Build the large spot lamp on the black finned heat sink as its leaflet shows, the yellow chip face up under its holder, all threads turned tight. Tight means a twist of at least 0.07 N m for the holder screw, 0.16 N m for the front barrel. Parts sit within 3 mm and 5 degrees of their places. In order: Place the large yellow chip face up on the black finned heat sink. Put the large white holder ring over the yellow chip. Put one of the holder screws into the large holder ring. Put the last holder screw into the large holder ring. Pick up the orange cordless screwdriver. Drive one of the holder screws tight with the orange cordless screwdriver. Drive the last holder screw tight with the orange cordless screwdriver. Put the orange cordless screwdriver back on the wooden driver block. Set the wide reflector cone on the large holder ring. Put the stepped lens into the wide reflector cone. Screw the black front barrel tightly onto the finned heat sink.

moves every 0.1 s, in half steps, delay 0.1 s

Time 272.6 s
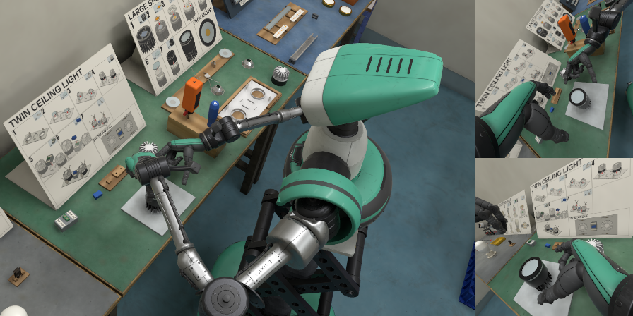C550 R504825498466553422408500540072t515489623i517604624m505547591r490540566l479539560e616810569 L491796466500600500525500403083t515502625i524405625m507404625r490459566l479461559e536760370

Rm500499494
Rm500500495
R500494500503498503500t500505502i500495502 L500500494500498500500
R501486502509496507500t500511502i500489502 L498498482500494500500
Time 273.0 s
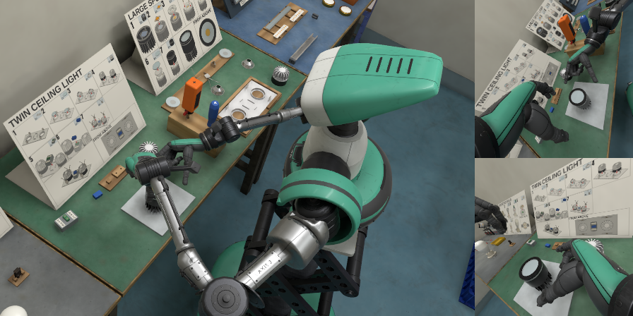C550 R504825498466553422408500540072t515488623i515606624m506543576r490540566l479539560e616810569 L491796466500600500525500403083t515502625i524405625m507404625r490459566l479461559e536760370

R500470506520490514500t500511501i500489501 L493494462500488500500
R500454511529482521500t500511499i500489497 L487490441500482500500
R496442512537476527500t500509495i500489491 L483490425500476500500
R493436515543472529500t500510489i501487484 L482490417500474500500
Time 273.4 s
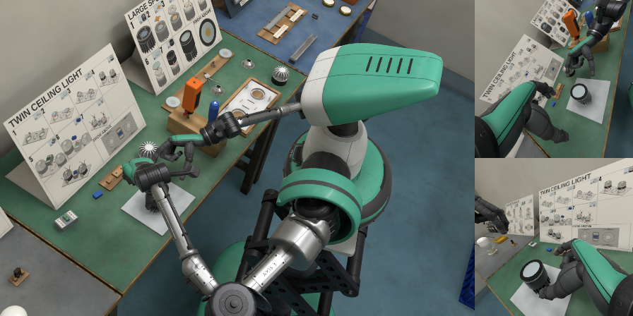C550 R504820499466559427406487532052t515501625i515592625m506543574r490540566l479539560e614807573 L489795459500600500532500405083t515502625i524405625m507404625r490459566l479461559e541758366

R490434514547468530500t501511484i501489486 L481488413500474500500
R487434517546466528500t501510487i501490492 L480486411500472500500
R483434519546464526500t501512492i501491497 L481488413500472500500
R484436521545464524500t499504498i500498499 L482490417500474500500
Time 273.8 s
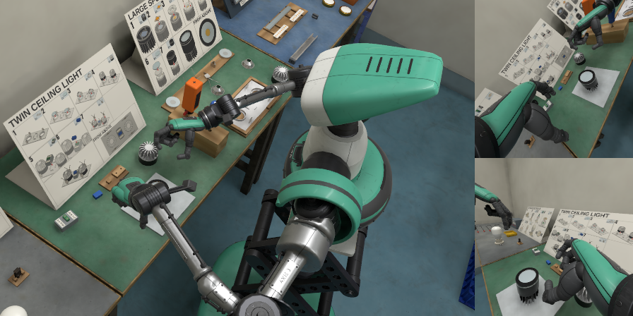C550 R502807503467574441408462504030t517515609i516576608m506543574r490540566l479539560e605794585 L485793441500600500549500413083t515502625i524405625m507404625r490459566l479461559e552753357

R484442525544462522500t500511497i501491497m500500498r500500498l500501498 L485490431499480498500
R484448533545460520500t500502499i500498500m501500500r499500500l501500500 L488492451499486498500
R483454542546458515500t501501500m500500501 L494496472500492500500
R484458549545458513500t501499501r500500501l500500501 L498498488
